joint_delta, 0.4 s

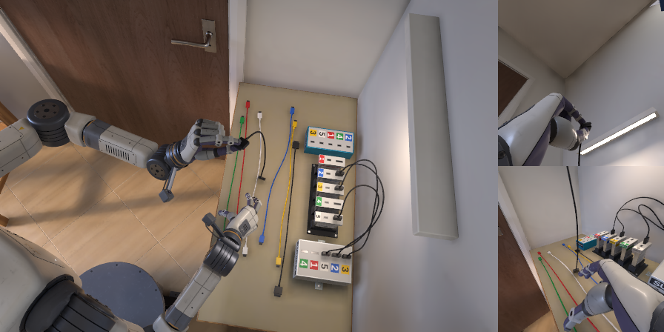R joints -5 14 19 122 33 -65 36, 514 -307 900, 41 53 -74, 85 -52 10, 84, tips 15 -3 124, 23 94 127, 6 98 125, -10 40 66, -21 39 59. L joints 76 -4 -87 80 98 49 -27, 532 -291 1260, 46 -88 15, 0 -17 -99, 0, tips 16 -38 123, 16 -58 125, 7 -46 62, -10 -43 56, -22 -42 51. Torso joints 703. Base. Camera 207 -480 2000, 37 17 -91, 50 -86 4

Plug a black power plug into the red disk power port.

R473527436457453665352479t500508500i500487499m500481500r500500500l500500500 L500500500500499500500500t501493498i501508497m500500500r500500500l500500501 B500500500
